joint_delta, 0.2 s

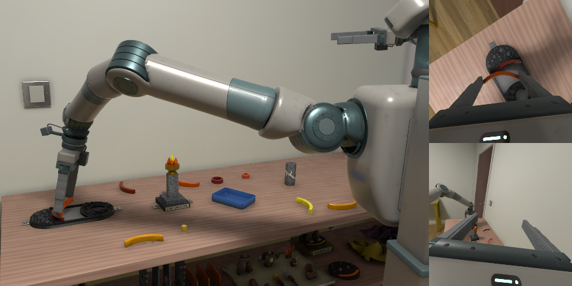R joints 84 40 -42 116 -81 45 1, 556 -8 543, 26 96 -7, 96 -26 8, 128. L joints -18 111 -23 73 -67 54 64, 399 869 67, 1 22 -98, 100 -9 -1, 103. Torso joints 633. Base. Camera -807 608 552, 96 -15 -25, -15 -99 2

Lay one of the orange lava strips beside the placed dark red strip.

R500500500500501500499500 L376573524533452433758492 B500500500
